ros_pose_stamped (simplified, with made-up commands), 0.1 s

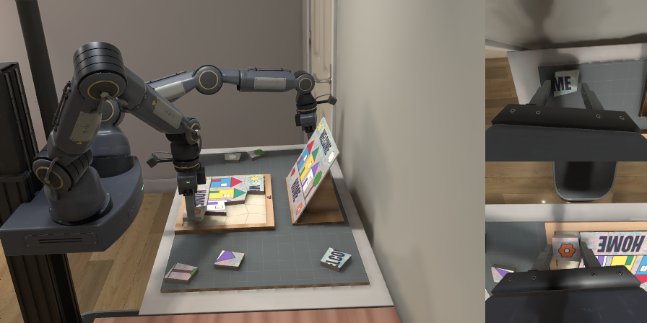R 353 -146 59, 0 0 -100, -7 100 0, 54. L 728 301 48, 15 -2 -99, -16 -99 0, 60. Base. Camera 535 -1330 697, -3 92 -39, 100 1 -6
right_pose: {position: {x: 0.3532, y: -0.1458, z: 0.0589}, orientation: {x: 0.035, y: -0.999, z: -0.001, w: 0.001}}
right_gripper: {position: 0.0540}
left_pose: {position: {x: 0.7283, y: 0.3012, z: 0.0480}, orientation: {x: 0.994, y: -0.078, z: 0.074, w: 0.005}}
left_gripper: {position: 0.0602}
base: {forward: 0.0000, left: 0.0000, turn_left: 0.000}

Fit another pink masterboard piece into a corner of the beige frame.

right_pose: {position: {x: 0.3523, y: -0.1449, z: 0.0579}, orientation: {x: 0.042, y: -0.999, z: -0.001, w: 0.001}}
right_gripper: {position: 0.0515}
left_pose: {position: {x: 0.7285, y: 0.3012, z: 0.0481}, orientation: {x: 0.994, y: -0.078, z: 0.074, w: 0.004}}
base: {forward: 0.0001, left: 0.0000, turn_left: 0.000}
